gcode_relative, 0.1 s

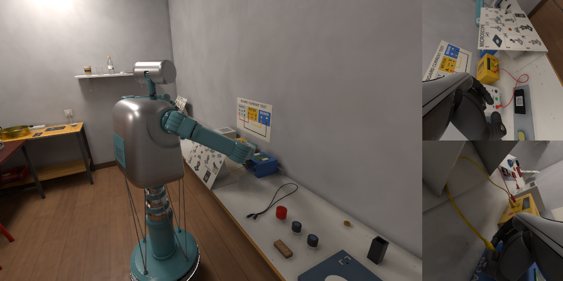R 558 -221 37, 31 -8 -95, 24 97 0, 1, tips 18 35 106, 19 56 108, 7 45 62. L 458 401 254, 32 10 -94, -29 96 0, 9, tips 18 -30 106, 18 -64 108, 6 -44 74. Base. Camera -366 -1021 698, 58 73 -36, 78 -63 -4

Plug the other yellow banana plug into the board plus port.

T1 G91 G1 X0.1 Y0.3 Z-0.5 A-0.1 B-0.5 C0.0 S0.0
T2 G91 G1 X0.0 Y0.0 Z0.0 A0.0 B0.0 C0.0 S8.8
